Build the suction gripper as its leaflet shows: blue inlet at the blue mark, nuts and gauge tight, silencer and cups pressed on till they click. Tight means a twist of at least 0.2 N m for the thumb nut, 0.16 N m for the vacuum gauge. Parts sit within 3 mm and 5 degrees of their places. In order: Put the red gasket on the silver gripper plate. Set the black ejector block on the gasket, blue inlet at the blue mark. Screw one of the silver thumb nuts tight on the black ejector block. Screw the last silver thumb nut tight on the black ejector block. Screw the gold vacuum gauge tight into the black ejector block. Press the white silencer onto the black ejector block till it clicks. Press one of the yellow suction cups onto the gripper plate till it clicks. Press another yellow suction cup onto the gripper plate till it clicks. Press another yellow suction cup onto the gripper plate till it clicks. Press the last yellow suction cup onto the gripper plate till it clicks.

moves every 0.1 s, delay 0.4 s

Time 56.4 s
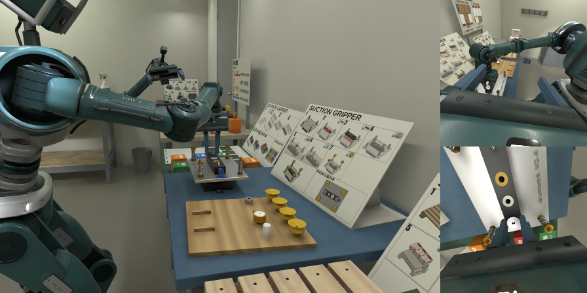C514 R492565502501600500402501480026e475525429 L449503527530522407405514472110e376540574

R500500499500500500512
R500500500
hold
hold
hold
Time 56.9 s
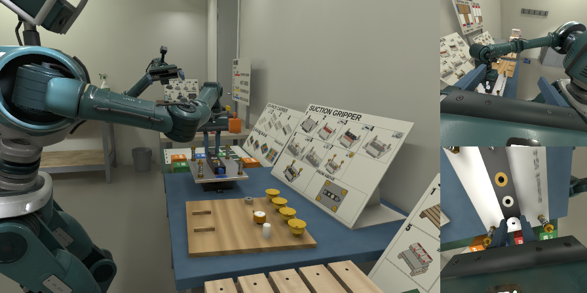C514 R492565501501600500402501480036e475525429 L449503527530522407405514472110e376540574

hold
R500496500
R500491500
R501484498500498500500
R503478495500494500500
R508475485500483500500
R512474475500471500500e511473476
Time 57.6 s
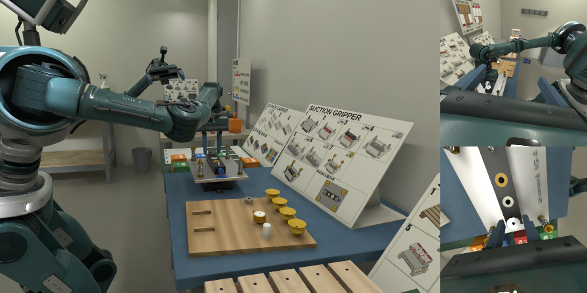C514 R492564501501600501402501481038e475524429 L449503527530522407405514472110e376540574

R517479465500460500500e512469465
R521485457500452501500e509472459
R522493453500447501500
R522499453500447501500
